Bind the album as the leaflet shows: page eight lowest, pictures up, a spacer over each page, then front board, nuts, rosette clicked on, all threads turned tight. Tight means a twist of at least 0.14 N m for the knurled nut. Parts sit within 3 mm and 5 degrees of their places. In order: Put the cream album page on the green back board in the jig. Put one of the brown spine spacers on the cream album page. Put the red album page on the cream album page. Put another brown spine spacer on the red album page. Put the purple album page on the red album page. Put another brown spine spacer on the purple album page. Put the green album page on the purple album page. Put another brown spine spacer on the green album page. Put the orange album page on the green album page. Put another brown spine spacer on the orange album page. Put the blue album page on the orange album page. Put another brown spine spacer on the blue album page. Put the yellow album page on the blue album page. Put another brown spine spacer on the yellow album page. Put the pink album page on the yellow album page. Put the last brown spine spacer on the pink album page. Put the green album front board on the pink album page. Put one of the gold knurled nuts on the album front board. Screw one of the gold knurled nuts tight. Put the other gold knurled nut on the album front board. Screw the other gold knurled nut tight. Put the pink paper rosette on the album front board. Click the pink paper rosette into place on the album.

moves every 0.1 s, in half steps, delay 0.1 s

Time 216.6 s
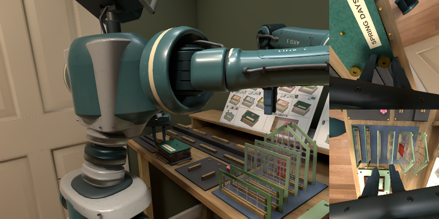C511 R575539403500600500570500572022e583504331 L487588488500600500400500498032e426503520

L500500500499382499500e493512499
L500500500499382499500
L500500500501384499500
L500500500501384499500e496510499
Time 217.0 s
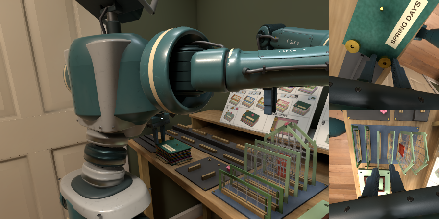C511 R575539403500600500570500572022e583504331 L487587488500600500438500421032e425506520

L500500500500384500500
L500500500499384499500
L500500500500384497500e494512497
L500500500501382499500
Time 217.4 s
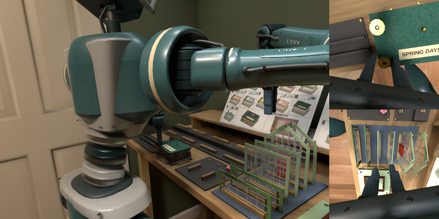C511 R575539403500600500570500572022e583503331 L487587488500600500521500402032e423509519

L501500499500382500500
L500500500500384500500e499510499
L500500500500384500500
L500500500499384499500
